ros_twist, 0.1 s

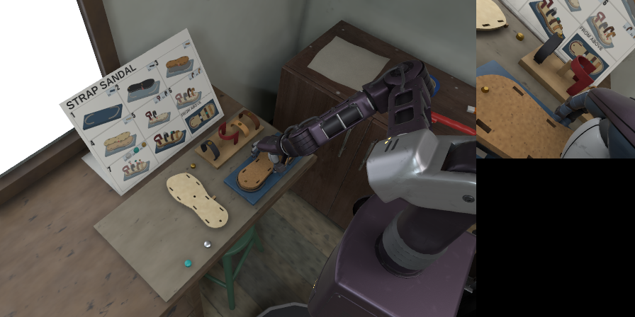R 397 -310 44, -1 -1 -100, 99 -17 -1, 58, tips 14 3 105, 20 72 105, 6 75 105, -8 35 47, -18 35 43. Base. Camera 137 290 960, 30 -50 -81, -84 -54 3

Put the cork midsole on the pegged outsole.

twist: {linear: {x: -0.004, y: 0.000, z: -0.002}, angular: {x: 0.00, y: 0.00, z: 0.00}}
gripper: {position: 0.045}
thumb: {thumb_x: 0.000, thumb_y: -0.091, thumb_z: 0.000}
index: {index_x: 0.000, index_y: 0.055, index_z: 0.000}
middle: {middle_x: 0.004, middle_y: 0.051, middle_z: 0.001}
ring: {ring_x: 0.000, ring_y: 0.000, ring_z: 0.000}
little: {little_x: 0.000, little_y: 0.000, little_z: 0.000}
cmd_vel: {linear: {x: 0.000, y: 0.000}, angular: {z: 0.00}}
